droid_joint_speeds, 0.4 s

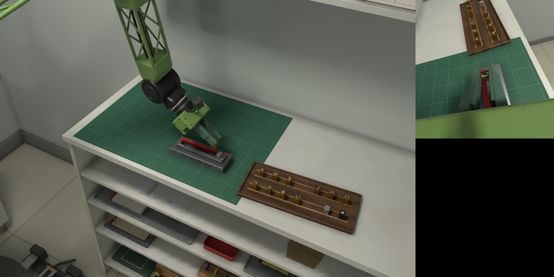R joints -6 58 111 -122 47 -12, 941 -51 86, 58 -56 -59, -69 -72 0, 16. Torso joints 814. Base. Camera 664 -961 924, 20 73 -65, 97 -25 1

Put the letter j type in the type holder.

[0.00, 0.04, 0.00, -0.05, 0.03, 0.05, 1.00, 0.000, 0.000, 0.000, 0.000]
